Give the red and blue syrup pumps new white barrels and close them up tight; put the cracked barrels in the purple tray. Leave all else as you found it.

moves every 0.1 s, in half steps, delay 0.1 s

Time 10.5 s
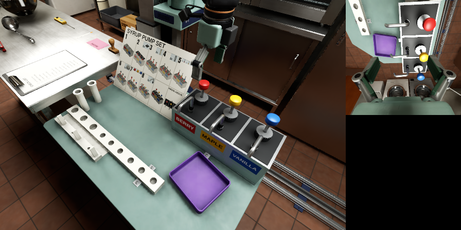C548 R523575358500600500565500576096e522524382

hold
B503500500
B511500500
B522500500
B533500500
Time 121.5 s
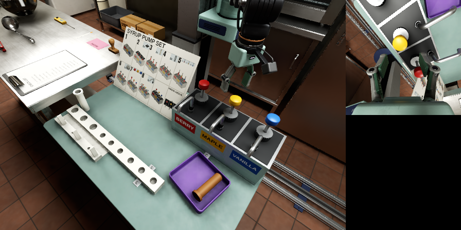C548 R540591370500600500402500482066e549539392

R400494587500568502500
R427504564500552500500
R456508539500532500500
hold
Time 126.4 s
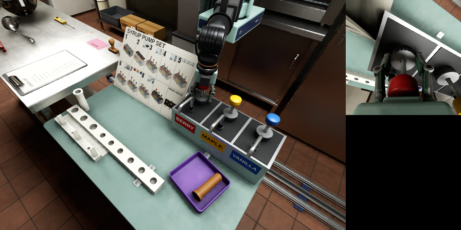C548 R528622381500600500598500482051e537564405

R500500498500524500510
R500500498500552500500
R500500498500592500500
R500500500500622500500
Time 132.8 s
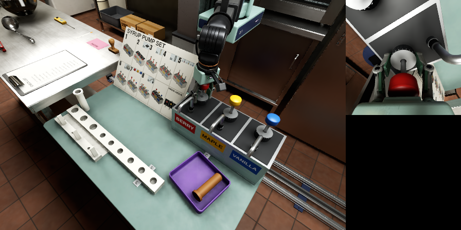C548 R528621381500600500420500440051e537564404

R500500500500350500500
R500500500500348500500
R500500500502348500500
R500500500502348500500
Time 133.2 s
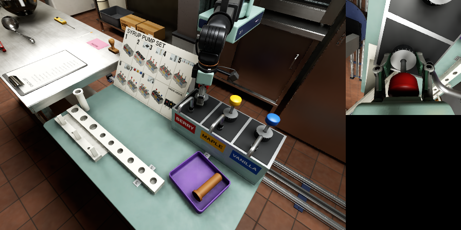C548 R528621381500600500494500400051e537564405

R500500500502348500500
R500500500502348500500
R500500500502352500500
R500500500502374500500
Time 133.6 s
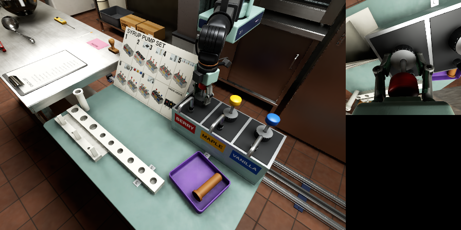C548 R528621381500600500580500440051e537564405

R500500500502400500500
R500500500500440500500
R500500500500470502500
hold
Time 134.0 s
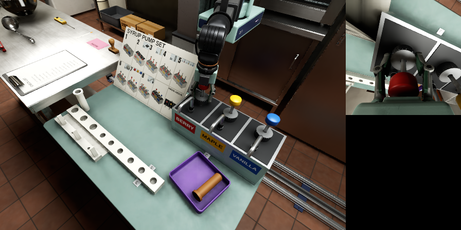C548 R528621381500600500598500479051e537564404

hold
hold
R500500500500524500510
R500500500500552500500
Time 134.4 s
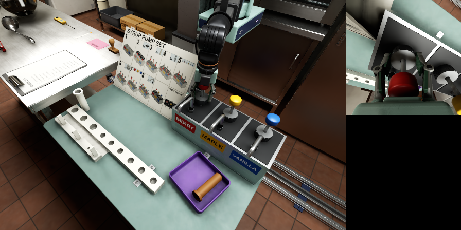C548 R528621381500600500598500481051e536564404

R500500500500592502500
R500500500500622502500
R500500500500642500500
R500500500500648500500
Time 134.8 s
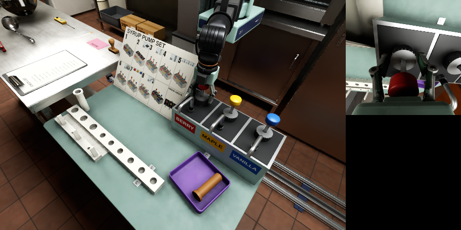C548 R528621381500600500575500434061e537564404

R500500500500650500500
R500500500500650500500
R500500500500652500500
R500500500500652500500
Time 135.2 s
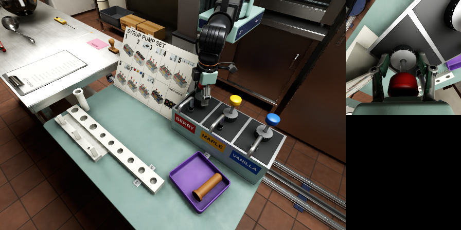C548 R528621381500600500498500400061e537564404

R500500500500652500500
R500500500500652500500
R500500500498652500500
R500500500500646500500
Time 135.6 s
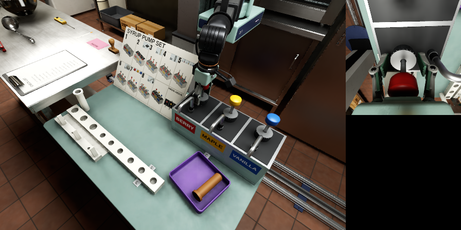C548 R528621381500600500421500438061e537564404

R500500500500626500500
R500500500500598500500
R500500500500562502500
R500500500500526502479
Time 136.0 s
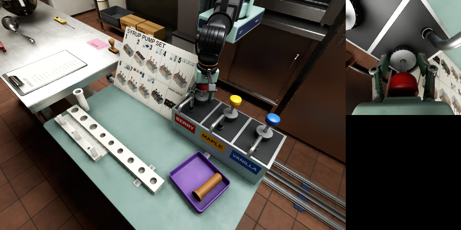C548 R528621381500600500400500507061e537564404

R500500500500486500500
R500500500500450500500
R500500500500410500500
R500500500500378500500
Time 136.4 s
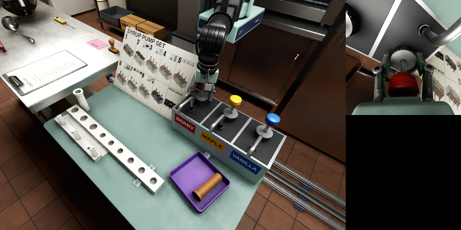C548 R528621381500600500400500494051e537564404

R500500500500358500500
R500500500500352500500
R500500500500350500500
R500500500502348500500
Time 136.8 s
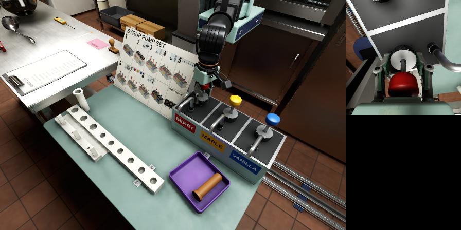C548 R528621381500600500434500425051e537564405

R500500500502348500500
R500500500502348500500
R500500500502348500500
R500500500502348500500
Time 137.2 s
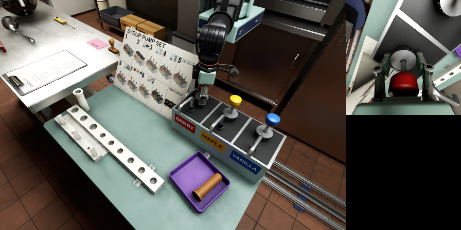C548 R528621381500600500516500401051e537563405

R500500500502348500500
R500500500502354500500
R500500500502374500500
R500500500502400500500
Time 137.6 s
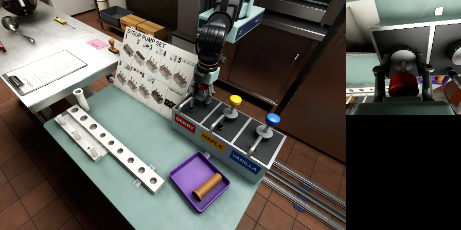C548 R528620381500600500586500448051e537563405

R500500500502438500500
hold
hold
R500500500500498502500
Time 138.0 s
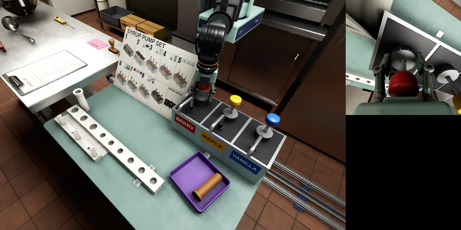C548 R528620381500600500598500481051e536563404

hold
hold
hold
R500500500500524502510
R500500500500552502500
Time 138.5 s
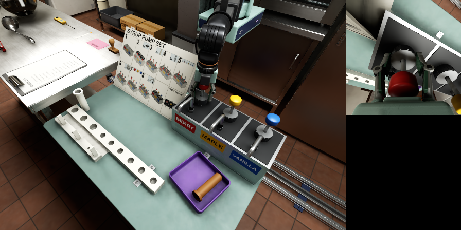C548 R528620381500600500598500479051e536563404

R500500500500592502500
R500500500500622500500
R500500500500642500500
R500500500500650500500
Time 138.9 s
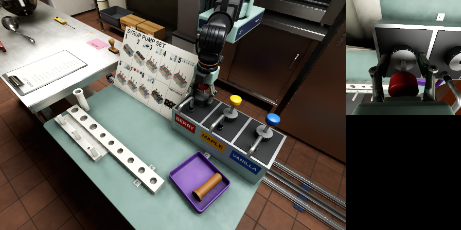C548 R528620381500600500559500419061e537563405

R500500500500650500500
R500500500500650500500
R500500500500650500500
R500500500500652500500
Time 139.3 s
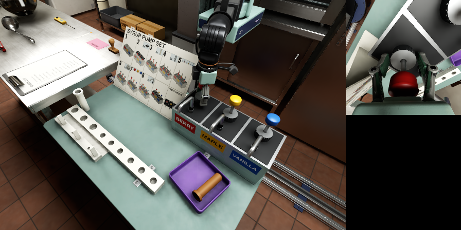C548 R528620381500600500476500403061e537563404

R500500500500652500500
R500500500500652500500
R500500500500652500500
R500500500500648500500
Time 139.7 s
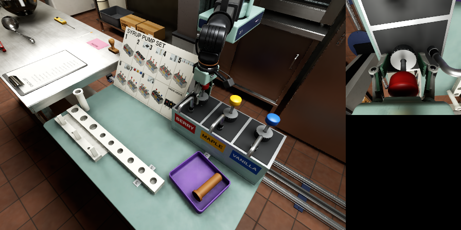C548 R528620381500600500415500447061e537563404

R500500500500626502500
R500500500500598502500
R500500500500560500500
R500500500500526500479
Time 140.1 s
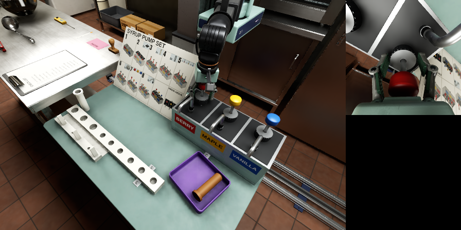C548 R528620381500600500400500509061e537563404

R500500500500486500500
R500500500500450500500
R500500500500410500500
R500500500500378500500
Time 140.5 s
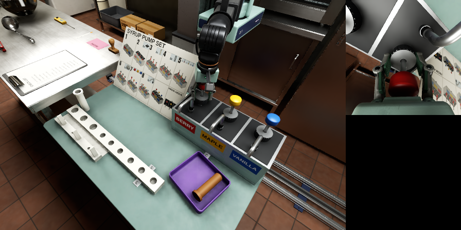C548 R528620381500600500402500478050e537563404

R500500500500358500500
R500500500500352500500
R500500500500350500500
R500500500500348500500
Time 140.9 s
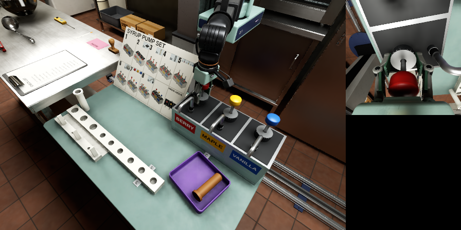C548 R528620381500600500443500418050e537563405

R500500500500348500500
R500500500500348500500
R500500500500348500500
R500500500502348500500
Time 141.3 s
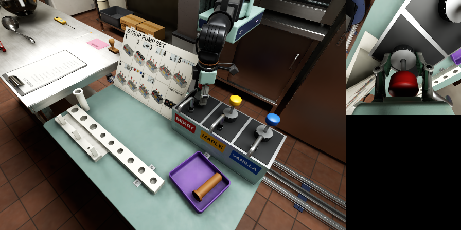C548 R528620381500600500527500404050e537563405

R500500500502348500500
R500500500502354500500
R500500500502374500500
R500500500502400500500
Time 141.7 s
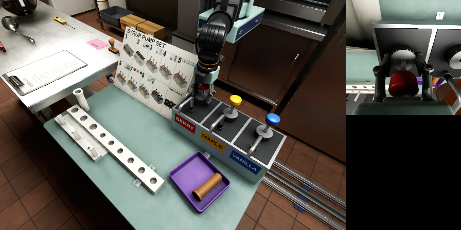C548 R528620381500600500590500456050e537563405

R500500500502438500500
hold
hold
hold
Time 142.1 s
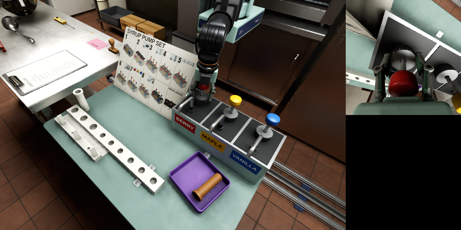C548 R528620381500600500598500481050e536563404

hold
R500502500500524502510
R500502500500552502500
R500502500500592500500
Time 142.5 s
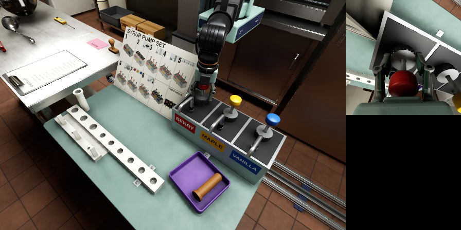C548 R528620381500600500596500471061e537563405

R500500500500622500500
R500500500500642500500
R500500500500648500500
R500500500500650500500
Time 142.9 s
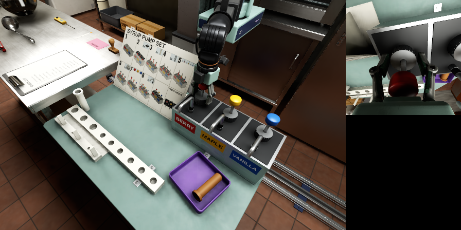C548 R528620381500600500540500408061e537563404

R500500500500650500500
R500500500500652500500
R500500500500652500500
R500500500498652500500
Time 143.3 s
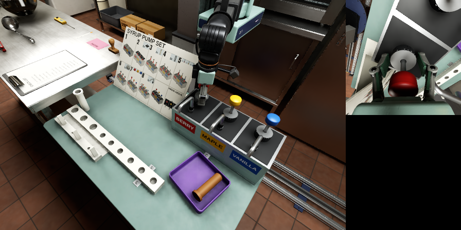C548 R528620381500600500465500406061e537563404

R500500500498652500500
R500500500500652500500
R500500500500646500500
R500500500500626500500
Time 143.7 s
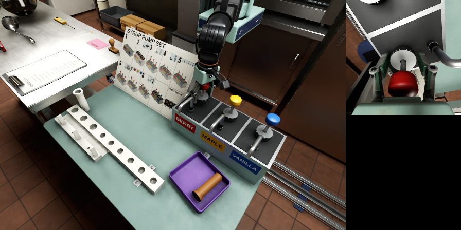C548 R528620381500600500406500467061e537563404

R500500500500598500500
R500500500500562500500
R500500500500526500479
R500500500500486500500
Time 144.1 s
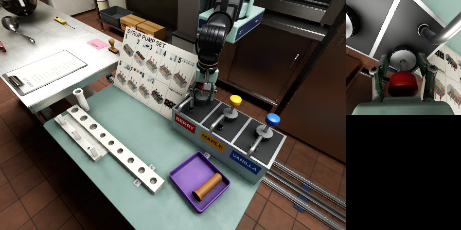C548 R528620381500600500401500510060e537563404

R500498500500450500500
R500500500500410500500
R500498500500378500500
R500498500500358500500
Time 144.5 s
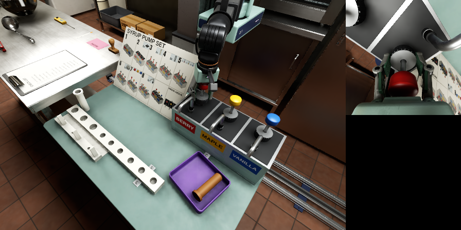C548 R528620381500600500409500459051e537563404

R500498500500350500500
R500498500500350500500
R500498500500350500500
R500498500500348500500
